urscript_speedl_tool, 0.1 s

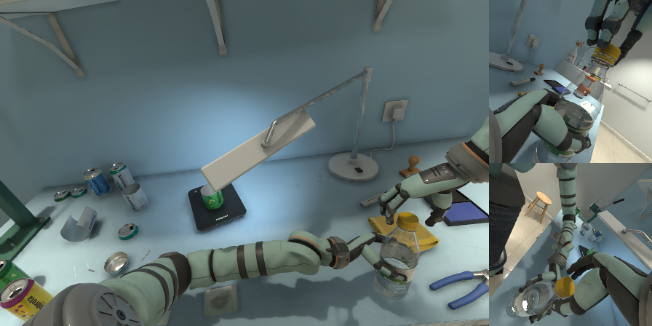R 251 350 280, 0 100 0, -96 0 28, 49, tips 12 9 104, 18 70 106, 3 70 105. L 262 472 269, 79 25 -56, -58 0 -81, 51, tips 14 -8 104, 17 -72 107, 4 -70 105. Camera 566, -8 56 83, 99 14 0

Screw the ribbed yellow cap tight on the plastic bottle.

speedl(in_tool([0.000, 0.000, 0.000, 0.00, 0.00, 0.00]), a=5) # right
rq_move(133) # right
set_thumb([0.000, 0.000, 0.000]) # right
set_index([0.000, 0.000, 0.000]) # right
set_middle([0.000, 0.000, 0.000]) # right
speedl(in_tool([0.000, 0.000, 0.000, 0.00, 0.00, 0.00]), a=5) # left
rq_move(142) # left
set_thumb([0.000, 0.000, 0.000]) # left
set_index([0.000, 0.000, 0.000]) # left
set_middle([0.000, 0.000, 0.000]) # left
